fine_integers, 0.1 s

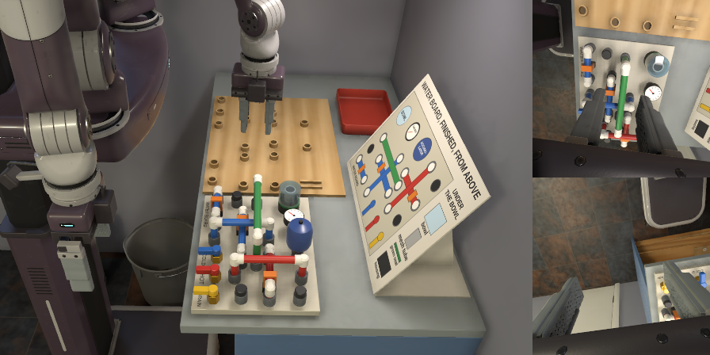R 94 -381 247, 0 0 -100, 0 100 0, 94. L 330 -29 245, -1 -1 -100, 100 -8 -1, 37. Base. Camera 322 -905 828, 3 77 -63, 100 -1 4
9360,-38104,24682,1,-31401,-25,9400,33022,-2886,24465,-23099,-21268,262,3704,0,0,0

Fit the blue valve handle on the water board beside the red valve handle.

9365,-38123,24683,0,-31399,-22,9400,33435,-2047,25214,-22182,-22112,160,3704,3,1,1
